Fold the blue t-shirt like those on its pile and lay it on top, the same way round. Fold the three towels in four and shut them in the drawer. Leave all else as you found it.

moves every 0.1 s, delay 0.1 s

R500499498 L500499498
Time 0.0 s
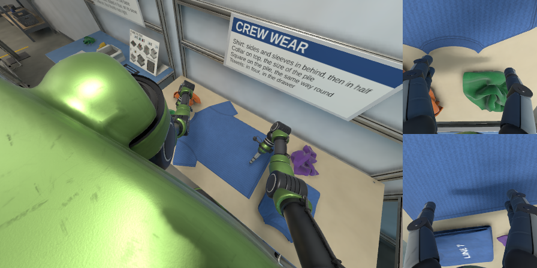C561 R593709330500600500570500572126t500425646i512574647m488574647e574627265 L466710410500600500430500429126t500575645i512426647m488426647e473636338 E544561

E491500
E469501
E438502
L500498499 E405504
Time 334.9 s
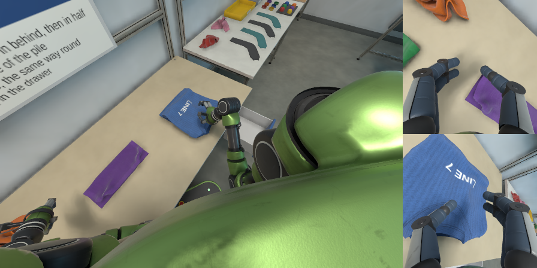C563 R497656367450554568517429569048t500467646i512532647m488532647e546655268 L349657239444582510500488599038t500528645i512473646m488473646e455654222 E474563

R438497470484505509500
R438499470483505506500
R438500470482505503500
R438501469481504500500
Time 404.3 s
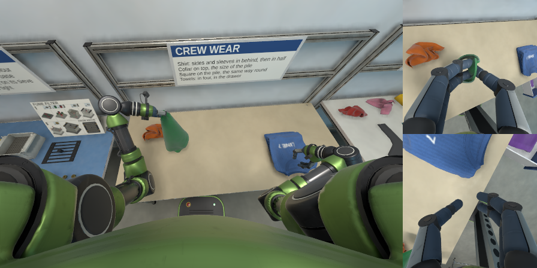C560 R639685312500600500553500415025t500478646i512521647m488521646e576653257 L449640360535581547594474476000t500510644i512497646m488498645e436651273 E500560

hold
hold
hold
hold
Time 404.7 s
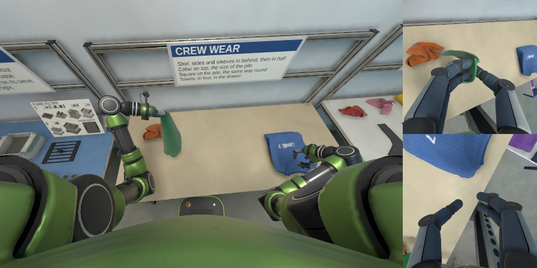C560 R639685312500600500553500415025t500478646i512521647m488521646e576653257 L449640360535581547594474476000t500510644i512497646m488498645e436651273 E500560

hold
hold
hold
hold
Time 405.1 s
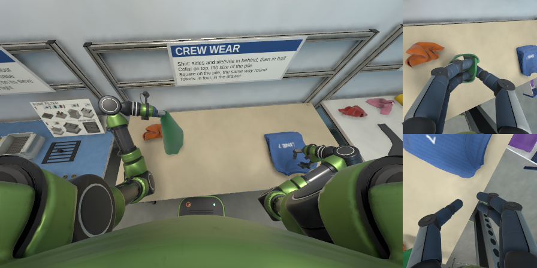C560 R639685312500600500553500415025t500478646i512521647m488521646e576653257 L449640360535581547594474476000t500510644i512497646m488498645e436651273 E500560

hold
hold
hold
hold
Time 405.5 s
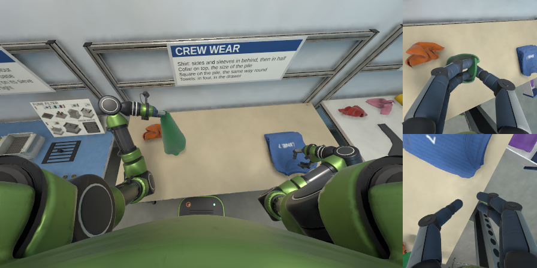C560 R639685312500600500553500415025t500478646i512521647m488521646e576653257 L449640360535581547594474476000t500510644i512497646m488498645e436651273 E500560

hold
hold
hold
hold
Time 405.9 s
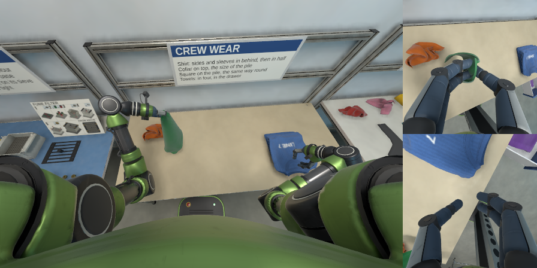C560 R639685312500600500553500415025t500478646i512521647m488521646e576653257 L449640360535581547594474476000t500510644i512497646m488498645e436651273 E500560

hold
hold
hold
hold
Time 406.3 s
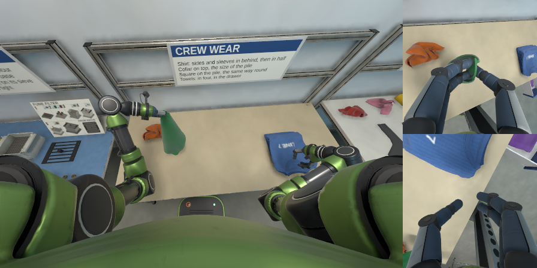C560 R639685312500600500553500415025t500478646i512521647m488521646e576653257 L449640360535581547594474476000t500510644i512497646m488498645e436651273 E500560

L501501499
L504502499
L508505499499501500500
L512507499
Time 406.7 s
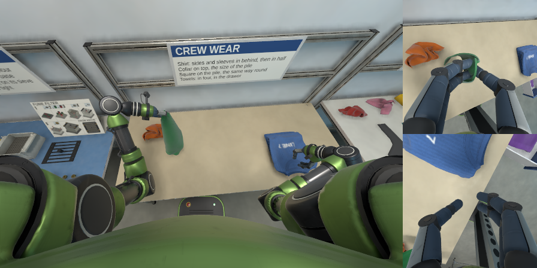C560 R639685312500600500553500415025t500478646i512521647m488521646e576653257 L450640360535581547594474476000t500510644i512497646m488498645e436651273 E500560

L517511499499502501500
L521513499498502501500
L523516500498503501500
L524517500497503501500
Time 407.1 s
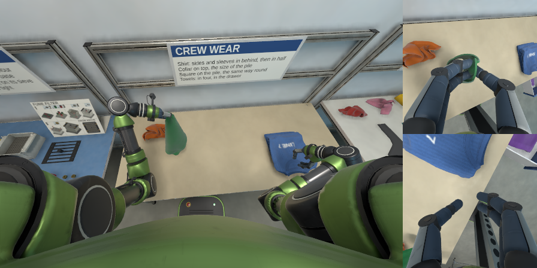C560 R639685312500600500553500415025t500478646i512521647m488521646e576653257 L456644361535582545593475474000t500510644i512497646m488498645e438652272 E500560

L525519500497504502500
L524519501496505503500
L524519501496507504500
L524519501495507505500
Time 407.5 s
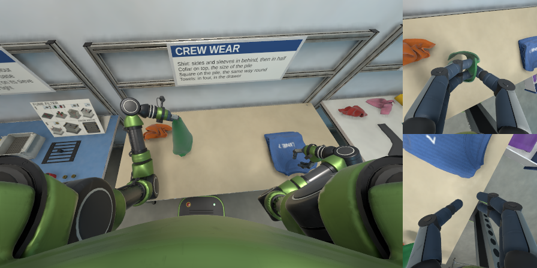C560 R639685312500600500553500415025t500478646i512521647m488521646e576653257 L464651361534585540593476471000t500510644i512497646m488498645e441652271 E500560

L524520501495507505500
L523520501495507504500
L523521501496507504500
L523520500496506504500
